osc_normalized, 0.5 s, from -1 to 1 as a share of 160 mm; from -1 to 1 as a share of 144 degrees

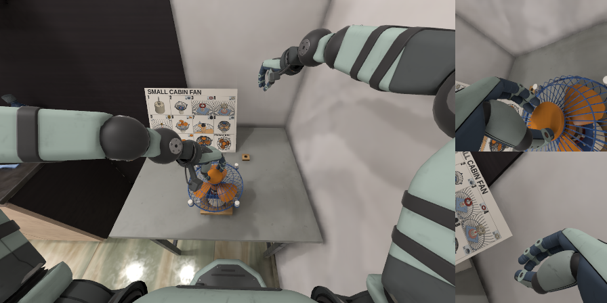R 651 -112 346, 26 11 -96, 86 42 28, 6, tips 12 30 104, 20 48 105, 6 48 105, -8 34 55. L 390 48 200, -3 -4 -100, -73 68 0, 34, tips 13 -15 105, 20 -62 105, 5 -62 106, -8 -34 55. Base. Camera 132 2 588, 66 1 -75, 2 -100 0

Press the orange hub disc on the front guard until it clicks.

[0.000, 0.000, 0.000, 0.000, 0.000, 0.000, 0.85, 0.000, 0.000, 0.000, 0.000, 0.000, 0.000, 0.000, 0.000, 0.000, 0.000, 0.000, 0.000, -0.011, 0.003, -0.006, 0.000, 0.000, 0.000, 0.36, 0.000, -0.001, 0.000, -0.001, 0.023, 0.000, 0.000, 0.018, -0.005, 0.000, 0.006, -0.001, 0.000, 0.000, 0.000]
